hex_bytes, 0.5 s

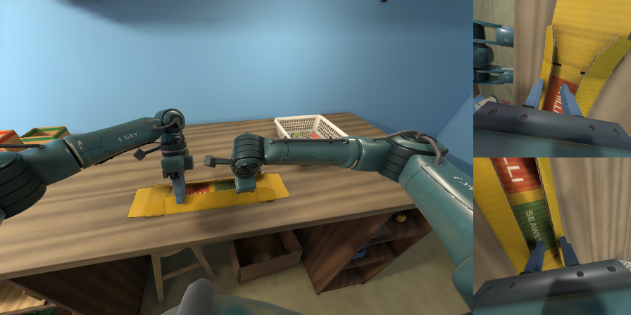R 9 391 387, -8 88 47, -13 -48 87, 32. L -158 392 329, 8 90 -43, -14 43 89, 34. Base. Head -10 38. Camera 416, 0 61 79, 100 0 0

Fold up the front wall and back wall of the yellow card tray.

8097C47E7C187FB804BC680483B80F3E880A7FCBFB800800800800800
